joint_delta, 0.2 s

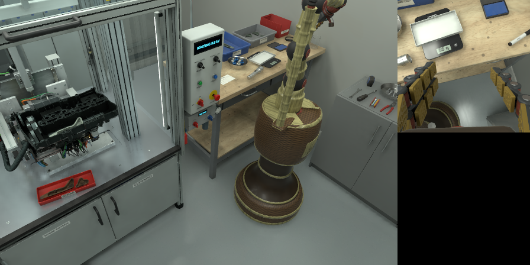R joints 87 -19 21 105 35 64 -81, 199 -433 1221, 53 -18 -83, -32 -95 0, 82. Torso joints 169. Base. Camera -540 1433 1973, 50 -55 -67, -73 -69 2

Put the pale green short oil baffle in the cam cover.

B502457498
